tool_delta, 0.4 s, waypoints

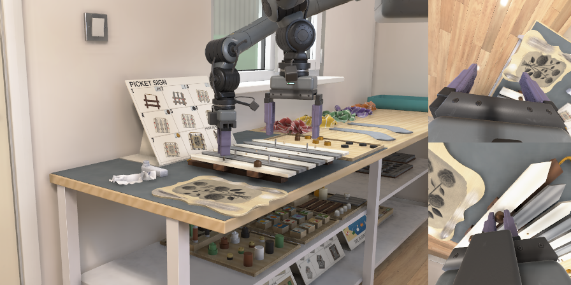R 29 283 1369, 0 100 0, -22 0 98, 21. L 175 173 1052, 0 100 0, -91 0 41, 94. Base. Camera 354, 0 19 98, 100 0 0

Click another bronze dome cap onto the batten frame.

R499500505500500500488 B500500500
